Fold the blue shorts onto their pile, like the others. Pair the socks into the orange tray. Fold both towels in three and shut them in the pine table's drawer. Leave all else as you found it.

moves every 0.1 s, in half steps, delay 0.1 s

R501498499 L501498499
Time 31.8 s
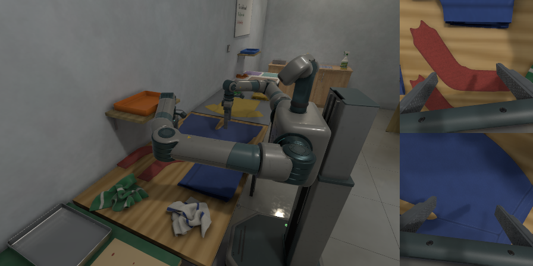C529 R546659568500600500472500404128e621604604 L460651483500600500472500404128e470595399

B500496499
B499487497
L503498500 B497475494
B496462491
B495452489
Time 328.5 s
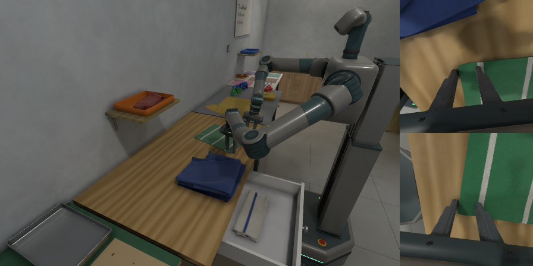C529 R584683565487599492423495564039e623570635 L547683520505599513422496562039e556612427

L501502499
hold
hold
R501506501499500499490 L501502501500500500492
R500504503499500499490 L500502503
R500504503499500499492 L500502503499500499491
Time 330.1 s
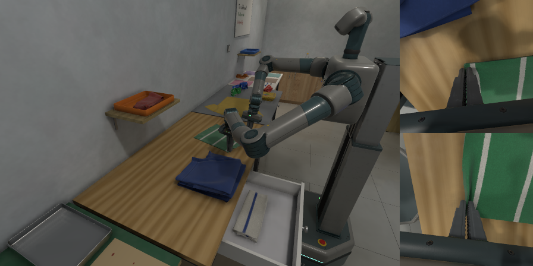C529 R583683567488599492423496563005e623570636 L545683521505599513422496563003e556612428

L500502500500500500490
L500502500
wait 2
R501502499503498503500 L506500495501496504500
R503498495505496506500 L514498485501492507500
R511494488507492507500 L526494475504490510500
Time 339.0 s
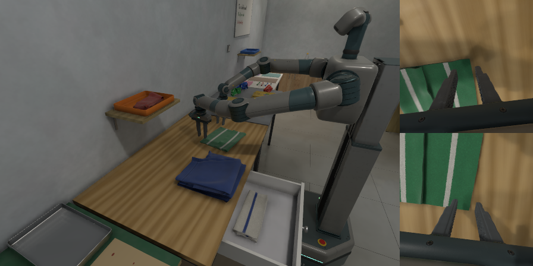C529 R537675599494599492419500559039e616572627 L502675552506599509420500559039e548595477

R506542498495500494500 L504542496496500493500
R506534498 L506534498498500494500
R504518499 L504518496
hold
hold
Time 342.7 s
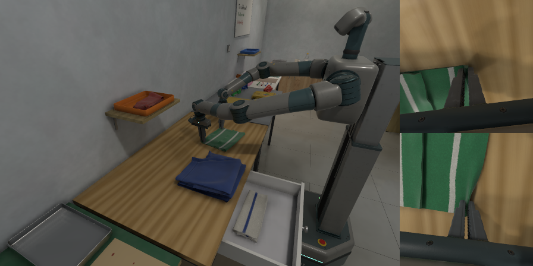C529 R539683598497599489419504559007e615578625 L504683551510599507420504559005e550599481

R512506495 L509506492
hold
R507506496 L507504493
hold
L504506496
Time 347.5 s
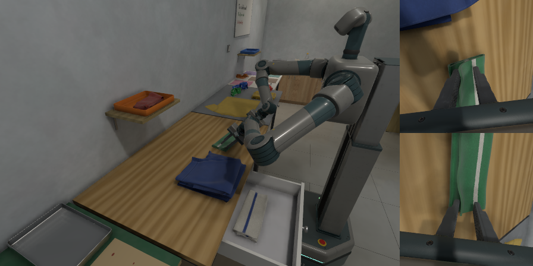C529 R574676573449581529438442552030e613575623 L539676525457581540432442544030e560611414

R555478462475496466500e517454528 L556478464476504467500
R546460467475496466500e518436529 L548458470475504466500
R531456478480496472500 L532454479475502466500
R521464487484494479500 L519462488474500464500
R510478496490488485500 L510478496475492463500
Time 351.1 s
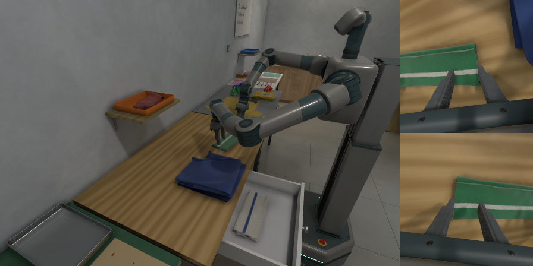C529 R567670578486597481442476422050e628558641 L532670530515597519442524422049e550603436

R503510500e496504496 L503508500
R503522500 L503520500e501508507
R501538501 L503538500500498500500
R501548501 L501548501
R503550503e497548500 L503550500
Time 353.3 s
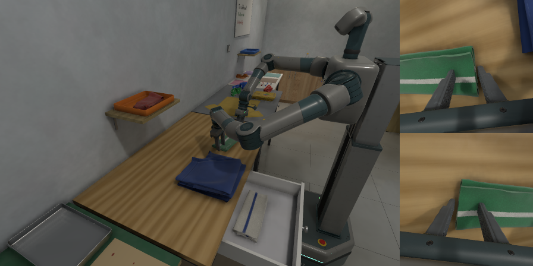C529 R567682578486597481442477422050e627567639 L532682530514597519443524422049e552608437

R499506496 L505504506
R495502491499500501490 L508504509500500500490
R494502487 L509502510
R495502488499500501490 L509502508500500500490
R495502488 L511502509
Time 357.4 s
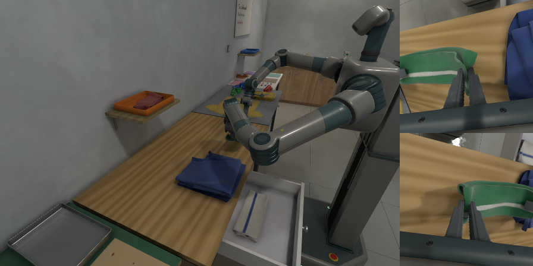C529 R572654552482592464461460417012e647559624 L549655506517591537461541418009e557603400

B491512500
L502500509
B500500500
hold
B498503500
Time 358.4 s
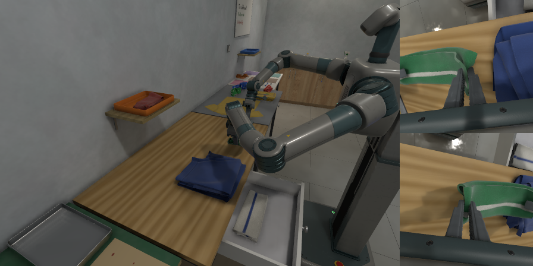C529 R573655546483591463461459418012e648559617 L551655500518592536461540417009e559603393

B495507500
B494507500
B494508500
B494508500
B494509500
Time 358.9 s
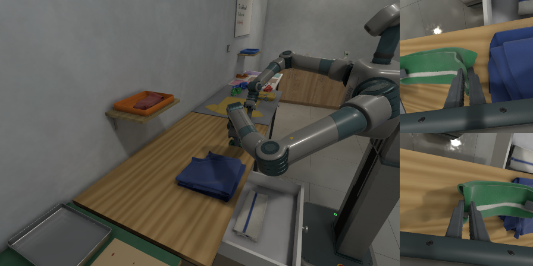C529 R574655542483591463461459418012e649559612 L552655495517592536461540417009e560603388

B493509500
B493509500
B494508500
B494508500
B493509500
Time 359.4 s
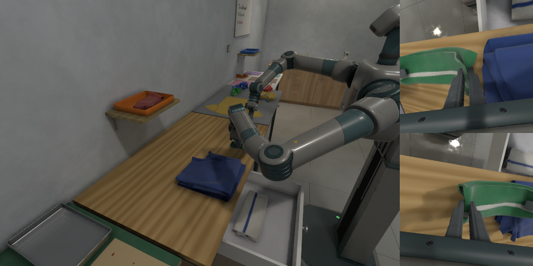C529 R575655535483591463461459418012e650559606 L553655489518592536461540417009e561603383

B493509500
B494508500
B495507501
B495507500
B495507500
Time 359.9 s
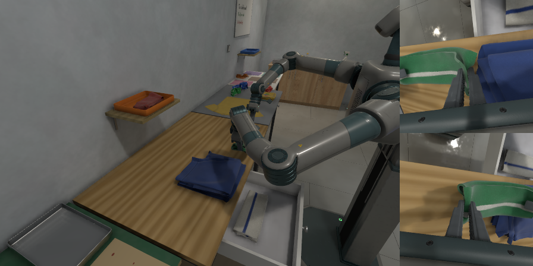C529 R576655530483591463461459418012e651559601 L554655484518592536461540417009e562603377

B495506500
B496505500
B497505500
B497504500
B498503500
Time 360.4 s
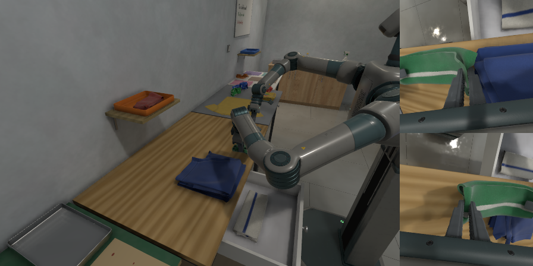C529 R576655527483591463461459418012e652559598 L554655481517592536461540417009e563603374

B498502500
hold
hold
hold
B500501500
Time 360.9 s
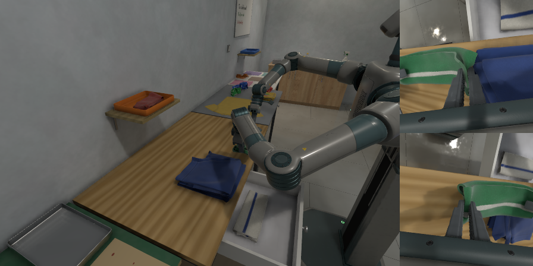C529 R577655526483591463461459418012e652559597 L555655480517592536461540417009e563603373

hold
B499501500
B499501500
B499502500
B498502500
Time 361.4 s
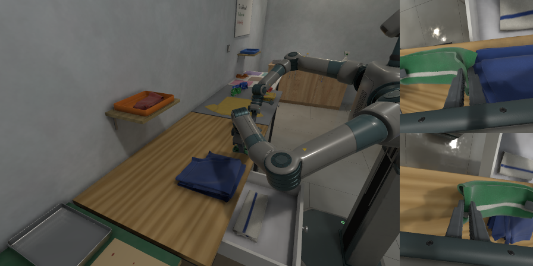C529 R577655526483591463461459418012e652559596 L555655479517592536461540417009e563603372

B498502500
B498502500
B498503500
B498503500
B498503500
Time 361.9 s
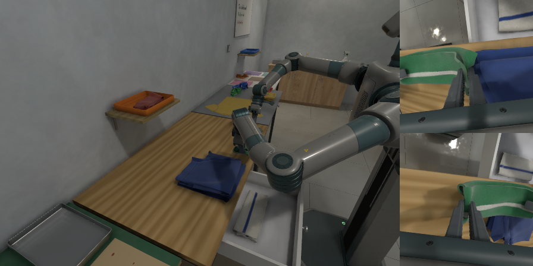C529 R577655524483591463461459418012e652559594 L555655477518592536461540417009e563603371

B497503500
B497504500
B497504500
B497504500
B497504500
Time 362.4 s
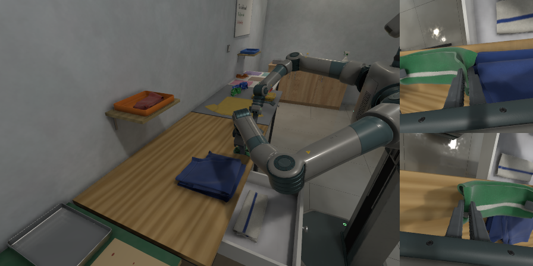C529 R577655522483591463461459418012e653559592 L556655475518592536461540417009e564603368

B497504500
B497504500
B497504500
B497505500
B497505500
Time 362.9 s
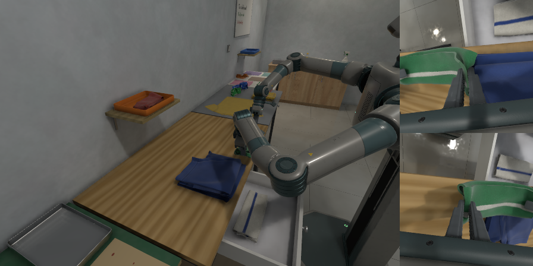C529 R578655519483591463461459418012e653559589 L556655473518592536461540417009e564603366

B497504500
B496504500
B496505500
B497505500
B497504500
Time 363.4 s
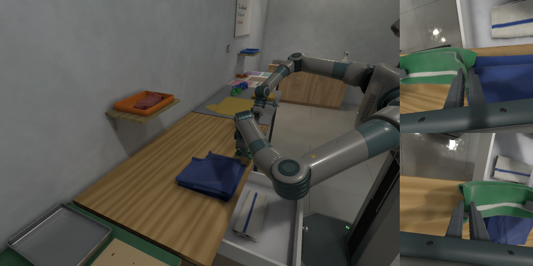C529 R579655516483591463461459418012e654559586 L557655469517592536461540417009e565603363

B497504500
B497504500
B497504500
B497504500
B497504500
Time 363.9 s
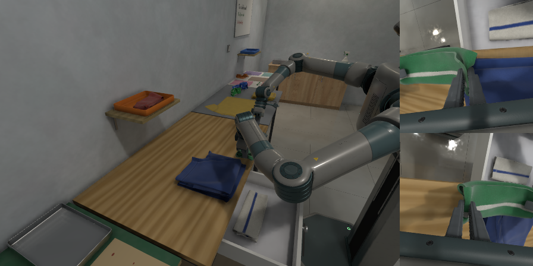C529 R579655513483591463461459418012e654559584 L557655467518592536461540417009e565603360

B497504500
B497503501
B498503500
B498503500
B498503500
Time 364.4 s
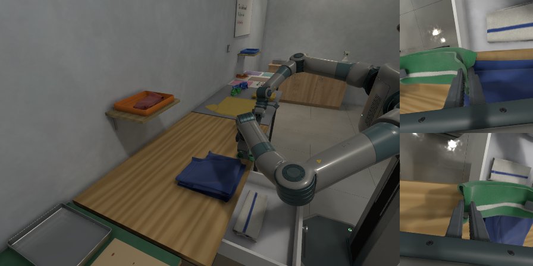C529 R579655511483591463461459418012e655559581 L558655465517592536461540417009e566603358

B498502500
B498502500
B498502500
hold
B499501500
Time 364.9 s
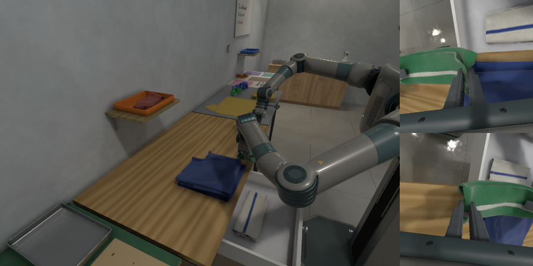C529 R580655510483591463461459418012e655559580 L558655463517592536461540417009e566603356

B499501500
hold
B500501500
hold
B497505500
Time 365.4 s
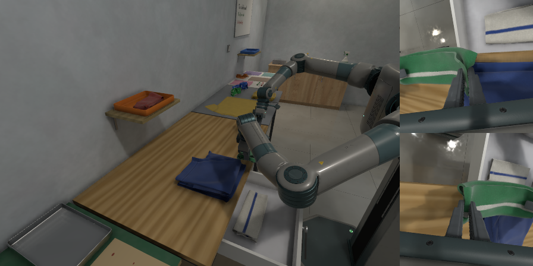C529 R580655509483591463461459418012e655559580 L558655463517592536461540417009e566603356

B491513500
B483522500
B476531500
B471538501
B467544501
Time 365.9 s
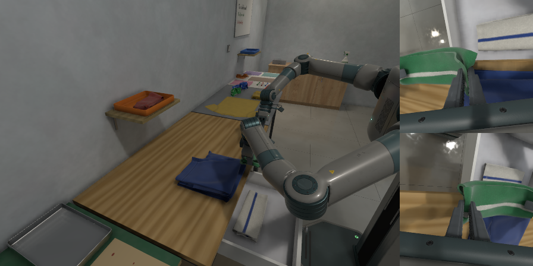C529 R583655494483591463461459418012e658559564 L561655447517592536461540417009e570602340

B463549500
B461552500
B460554500
B460553501
B461552501
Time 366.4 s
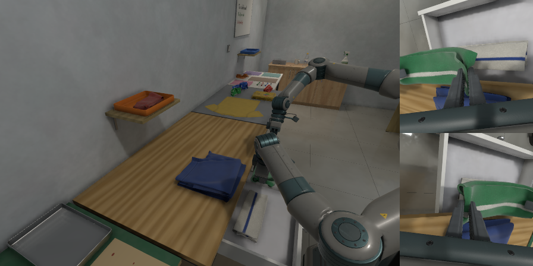C529 R590655456483591463461460417012e665559530 L569655409517591536461540417009e576603306

B464548501
B468543500
B473536500
B478528500
B485520500
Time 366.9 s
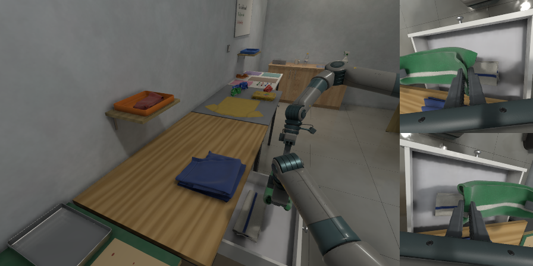C529 R595655431483592464461460417012e670559504 L573655385517591537461541417009e582603280

B492511500
hold
hold
hold
hold
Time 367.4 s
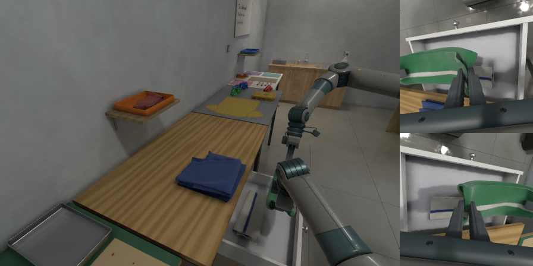C529 R595655430483591463461459418012e671559501 L574655384518592536461540417009e582603277

hold
hold
hold
hold
hold
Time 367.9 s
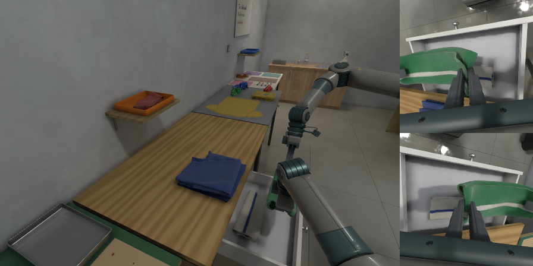C529 R595655430483591463461459417012e670559500 L574655383517592536461540417009e582603276

hold
hold
R506512500 L506512500
R510530502 L510528502
R517554504501500499500 L514554504499500501500
R521570505 L518570505
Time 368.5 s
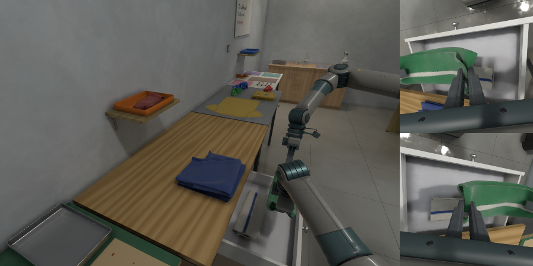C529 R597660430483592464461460417012e671561501 L575661384517592536461540417009e583605277

R522582507503502500500 L521582505499500501500
R522588507503502500500 L520586504499500501500
R521590505 L515588502499500501500
R515590502504500499500 L513588502497500503500
R510590502e478548482 L508590500
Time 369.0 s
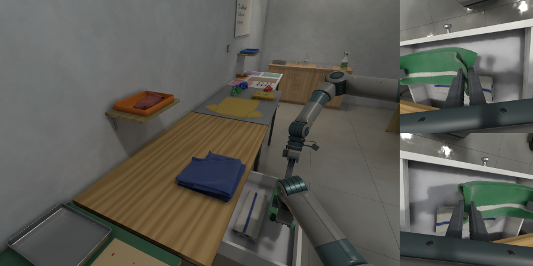C529 R600677431483592465460461417012e670572500 L578677385517592535460539417009e587613278

R507590502504500499500e474548477 L507590499496500501500
R505590503504500499500e481556479 L503590497
R506588500504500499500e482560476 L503590497497498503500
R503590500e482562473 L503592497497498503500
R503588500506500500500e485560474 L504590499496498504500
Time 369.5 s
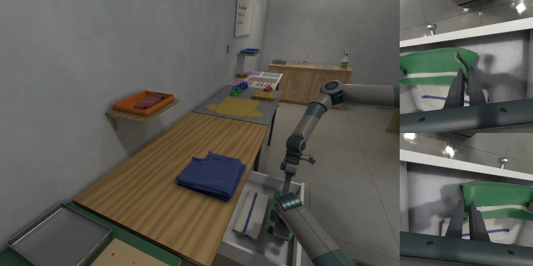C529 R601696432485593467460464416012e666583496 L579697384516593533460536416009e591622281

R503576500e486554475 L501574499
R503558500e486540478 L501558499
R501534499e490522485 L500534497499500501500
Re495514491 L500516497
R501502499
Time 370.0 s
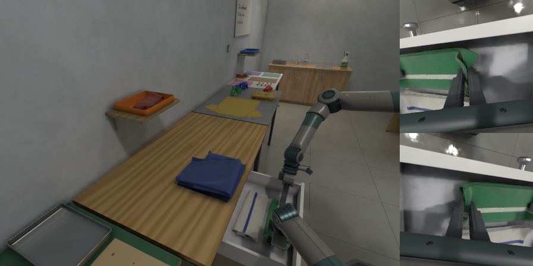C529 R601708432485594469460466415011e664590492 L578708384515594531459535415009e593627283

hold
hold
R504498504501500499511 L499500496496500501513
R506498510503502497523 L498498491494500502525
R508496515504502496500 L496498487493500504500
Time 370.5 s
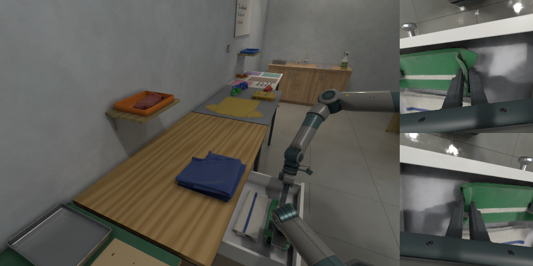C529 R602708432485594470459466415035e664590492 L578708384515594530459533415034e593626284

R509496513506500498500 L495494486
R506494510 L496494490497500503500
R505496506504500499500 L498496491497500503500
R506496513506500498500 L495498486494500502500
R513498523510500494500 L490496474490500504500
